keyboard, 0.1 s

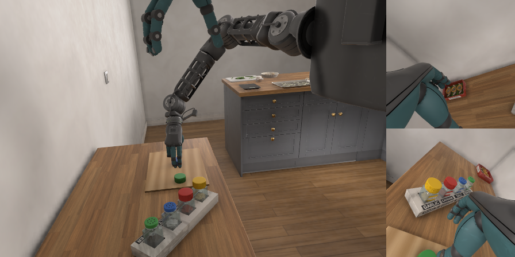R -86 469 924, 0 100 0, -8 0 -100, 61, tips 15 9 124, 24 85 125, 6 85 125, -10 41 66. L -11 17 448, 0 100 0, 90 0 44, 96, tips 15 12 123, 21 -106 124, 4 -106 125, -13 -107 122. Base. Camera 591, -2 35 94, 100 6 0

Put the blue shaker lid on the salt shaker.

R> a4 f7 w25 e2
